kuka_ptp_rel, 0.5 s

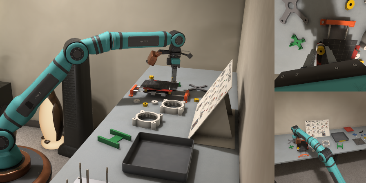R joints -2 38 52 0 89 -165, 1016 32 93, 0 0 -100, -23 -97 0, 34. Base. Camera 357 -1676 687, 24 91 -35, 97 -25 2

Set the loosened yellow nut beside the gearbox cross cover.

PTP_REL {A1 0.05, A2 -0.04, A3 0.03, A4 0.08, A5 -0.16, A6 56.99}
